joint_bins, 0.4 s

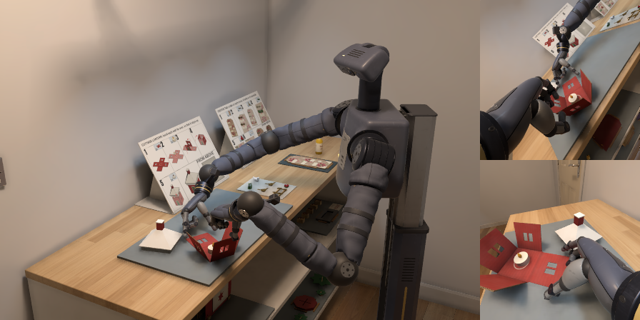R joints 65 19 -80 66 100 -37 12, 601 71 38, -33 55 -77, 86 51 -1, 66, tips 15 -9 124, 15 102 125, 6 44 75, -10 41 66, -21 39 60. L joints 17 32 5 112 73 -87 -34, 497 238 122, 14 -22 -96, -55 79 -26, 18, tips 17 -24 106, 17 -70 108, 6 -43 74, -10 -40 66, -21 -39 60. Torso joints 722. Camera 403 1693 903, 3 -94 -35, -100 -4 0

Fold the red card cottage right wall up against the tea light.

129 130 130 129 129 125 128 175 128 128 128 128 128 128 128 128 128 128 128 128 128 128 128 128 128 128 128 128 128 128 47 128 128 128 128 128 128 128 128 128 128 128 128 128 128 128 128
